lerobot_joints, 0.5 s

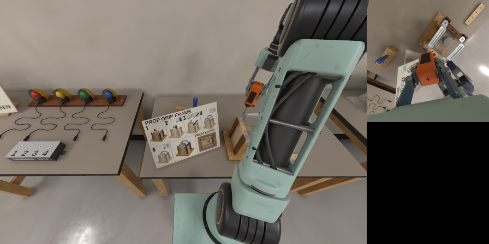R joints 15 26 -14 80 8 81 9, 492 -195 1116, -8 8 -99, -62 -79 -1, 41. Torso joints 369. Base. Head 0 50. Camera -3 135 1501, 64 0 -77, 0 -100 0
{"j1.pos": 14.5, "j2.pos": 25.8, "j3.pos": -13.8, "j4.pos": 80.2, "j5.pos": 8.0, "j6.pos": 81.0, "j7.pos": 9.0, "grip.pos": 30, "t1.pos": 369.0, "forward.pos": 0.0, "left.pos": 0.0, "turn_left.pos": 0.0, "pan.pos": 0.0, "tilt.pos": 50.1}

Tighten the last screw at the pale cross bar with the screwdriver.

{"j1.pos": 14.8, "j2.pos": 27.0, "j3.pos": -13.7, "j4.pos": 80.8, "j5.pos": 8.5, "j6.pos": 80.0, "j7.pos": 8.7, "grip.pos": 23, "t1.pos": 369.0, "forward.pos": 0.0, "left.pos": 0.0, "turn_left.pos": 0.0, "pan.pos": -0.1, "tilt.pos": 50.1}
